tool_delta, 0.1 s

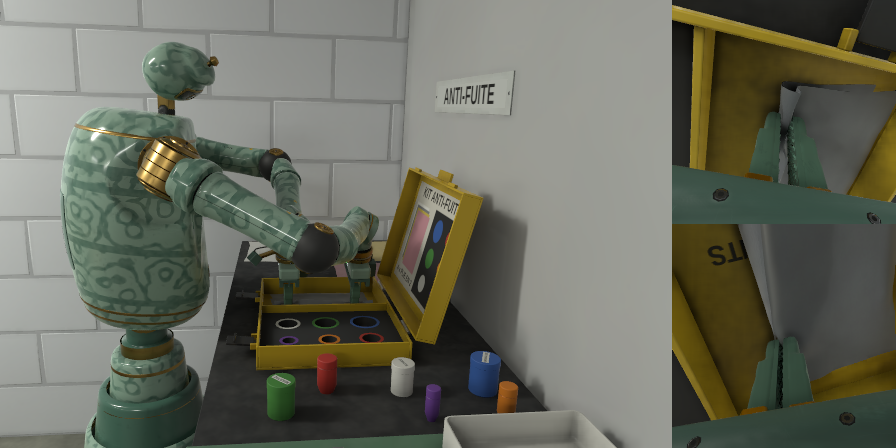R 59 477 1222, -3 98 18, -13 -19 97, 2. L -108 475 1202, -3 98 20, -12 -20 97, 9. Base. Camera 1328, 1 22 97, 100 -2 0

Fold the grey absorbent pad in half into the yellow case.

R500490506499500500498 L500490506499500500497
